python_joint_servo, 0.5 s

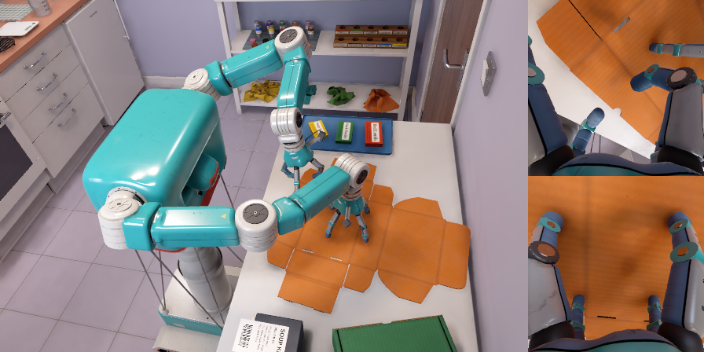R joints 91 12 -73 49 87 -88 -81, 548 1 12, 0 0 -100, -72 69 0, 126, tips 0 -74 122, 73 0 123, 0 73 123, -72 0 124. L joints 106 45 -86 115 -87 77 90, 411 82 95, 21 0 -98, 98 -3 21, 44, tips 0 29 111, 97 0 108, 0 -28 111, -95 0 110. Torso joints 380. Base. Camera 592 -751 973, -25 66 -71, 96 24 -11
right.servo_j([1.589, 0.207, -1.272, 0.863, 1.523, -1.531, -1.419])
right.gripper.move(0.126)
right.move_thumb(0.000, -0.074, 0.122)
right.move_index(0.073, 0.000, 0.123)
right.move_middle(0.000, 0.073, 0.123)
right.move_ring(-0.072, 0.000, 0.124)
left.servo_j([1.847, 0.783, -1.496, 2.002, -1.515, 1.344, 1.562])
left.gripper.move(0.044)
left.move_thumb(0.000, 0.029, 0.111)
left.move_index(0.097, 0.000, 0.108)
left.move_middle(0.000, -0.028, 0.111)
left.move_ring(-0.095, 0.000, 0.110)
torso.move(0.380)
base.move(0.000, 0.000, 0.000)

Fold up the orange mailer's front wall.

right.servo_j([1.567, 0.226, -1.284, 0.949, 1.508, -1.517, -1.416])
right.move_index(0.075, 0.000, 0.123)
right.move_middle(0.000, 0.076, 0.122)
right.move_ring(-0.075, 0.000, 0.122)
left.servo_j([1.842, 0.732, -1.502, 2.038, -1.531, 1.338, 1.669])
left.gripper.move(0.043)
left.move_index(0.096, 0.000, 0.108)
left.move_ring(-0.097, 0.000, 0.107)
